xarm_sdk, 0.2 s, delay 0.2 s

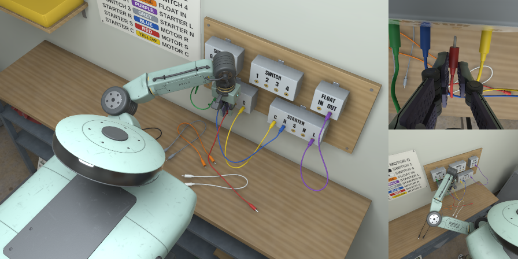R 683 10 257, 18 1 -98, 6 -100 0, 11. Base. Camera -238 -488 1410, 52 37 -77, 56 -83 -1
arm.set_servo_cartesian([682.8, 9.7, 256.8, 179.9, -10.1, 3.5])
arm.set_gripper_position(77)
base.move(0.0, 0.0, 0.0)

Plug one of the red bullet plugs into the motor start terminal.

arm.set_servo_cartesian([692.7, 8.7, 257.0, 179.9, -10.6, 4.0])
arm.set_gripper_position(0)
base.move(0.0, 0.1, 0.0)
